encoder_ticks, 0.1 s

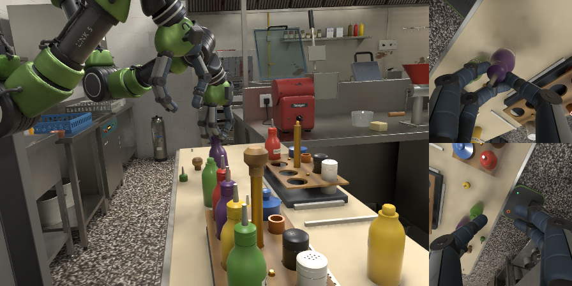R joints 7 -5 140 22 -100 155, 416 -222 1183, 0 0 -100, -88 -47 0, 38, tips 0 -28 145, 12 27 147, -12 26 146. L joints -37 15 94 -34 -97 -112, 501 -31 1066, -6 -6 -100, 78 62 -9, 1, tips 0 12 141, 12 -22 147, -12 10 138. Torso joints 827. Base. Camera 415 -814 1238, 9 97 -23, 99 -11 -5
2128,1989,3643,2300,914,3817,38,0,-28,145,12,27,147,-12,26,146,1630,2222,3119,1662,940,770,1,0,12,141,12,-22,147,-12,10,138,827,0,0,2048

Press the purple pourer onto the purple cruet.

2128,1988,3643,2300,914,3817,38,0,-28,145,12,27,147,-12,27,147,1630,2224,3127,1661,932,765,0,0,-15,126,12,19,126,-12,20,130,827,0,0,2048
